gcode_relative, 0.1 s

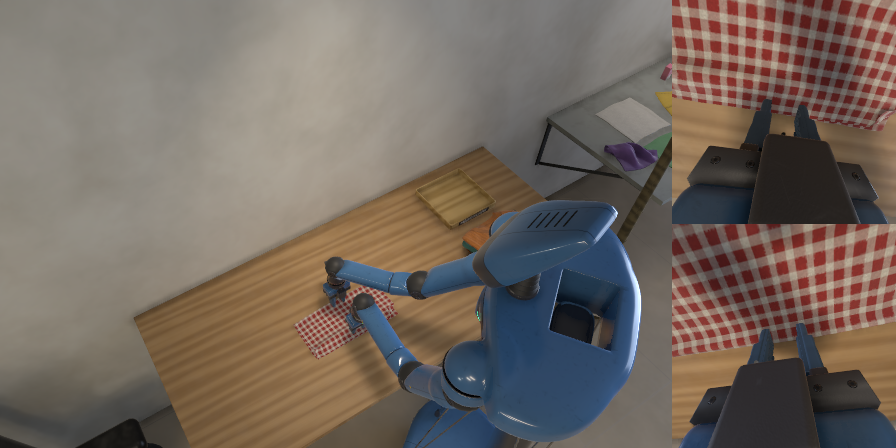R 631 -203 844, 0 0 -100, 56 83 0, 33. L 515 -125 845, 15 -11 -98, -56 -83 0, 33. Base. Camera 94 866 2741, 28 -58 -77, -91 -41 -3

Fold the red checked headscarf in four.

T1 G91 G1 X-0.2 Y0.1 Z-8.2 A-0.5 B0.0 C-0.5 S32.9
T2 G91 G1 X-0.3 Y-0.2 Z-6.5
